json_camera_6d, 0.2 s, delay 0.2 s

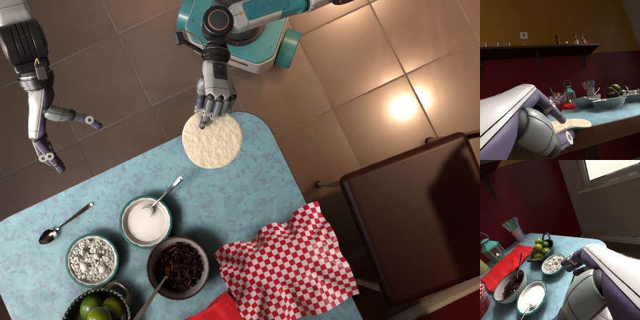R -323 -27 1057, 69 54 48, -64 76 8, 93, tips 15 -10 122, 21 103 119, 4 105 123, -13 105 119, -28 101 98. L -88 -94 1231, -31 82 48, -36 -57 74, 0, tips 21 -38 122, 19 -66 123, 7 -36 87, -9 -31 79, -18 -32 71. Camera 1971, 0 -6 -100
{"right": {"position": [-0.323, -0.027, 1.057], "rotation": [0.324, 0.364, -0.873, -0.644, 0.761, 0.078], "gripper": 0.093, "thumb": [0.015, -0.010, 0.122], "index": [0.021, 0.103, 0.119], "middle": [0.004, 0.105, 0.123], "ring": [-0.013, 0.105, 0.119], "little": [-0.028, 0.101, 0.098]}, "left": {"position": [-0.088, -0.094, 1.231], "rotation": [-0.879, -0.060, -0.473, -0.361, -0.566, 0.741], "gripper": 0.000, "thumb": [0.021, -0.038, 0.122], "index": [0.019, -0.066, 0.123], "middle": [0.007, -0.036, 0.087], "ring": [-0.009, -0.031, 0.079], "little": [-0.018, -0.032, 0.071]}}

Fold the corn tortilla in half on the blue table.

{"right": {"position": [-0.322, -0.027, 1.057], "rotation": [0.324, 0.363, -0.873, -0.644, 0.761, 0.078], "gripper": 0.093, "thumb": [0.015, -0.010, 0.122], "index": [0.021, 0.103, 0.119], "middle": [0.004, 0.105, 0.123], "ring": [-0.013, 0.105, 0.119], "little": [-0.028, 0.101, 0.098]}, "left": {"position": [-0.087, -0.095, 1.232], "rotation": [-0.879, -0.059, -0.473, -0.361, -0.566, 0.741], "gripper": 0.000, "thumb": [0.021, -0.039, 0.122], "index": [0.021, -0.061, 0.122], "middle": [0.007, -0.036, 0.087], "ring": [-0.009, -0.031, 0.078], "little": [-0.018, -0.032, 0.071]}}
